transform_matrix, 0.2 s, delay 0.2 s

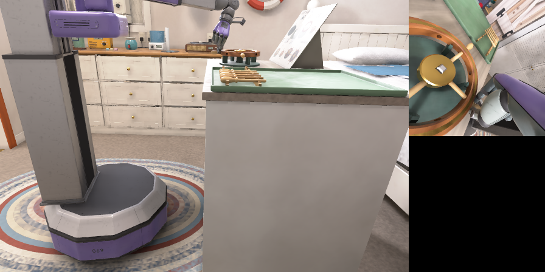R 587 123 925, -25 20 -95, -23 -96 -14, 0, tips 13 37 122, 16 61 122, 7 33 74, -8 30 66, -17 31 58. Base. Camera 340 -1189 1020, 13 91 -39, 99 -13 2
matrix: 0.939 -0.232 -0.255 0.587 -0.184 -0.962 0.201 0.123 -0.292 -0.142 -0.946 0.925; gripper: 0.000; thumb: 0.013 0.037 0.122; index: 0.016 0.061 0.122; middle: 0.007 0.033 0.074; ring: -0.008 0.030 0.066; little: -0.017 0.031 0.058
base: 0.000 0.000 0.000

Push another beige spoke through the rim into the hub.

matrix: 0.943 -0.223 -0.248 0.587 -0.172 -0.962 0.211 0.105 -0.286 -0.156 -0.945 0.953; gripper: 0.002; thumb: 0.014 0.031 0.122; index: 0.015 0.067 0.123; middle: 0.007 0.033 0.076; ring: -0.008 0.030 0.068; little: -0.018 0.031 0.060
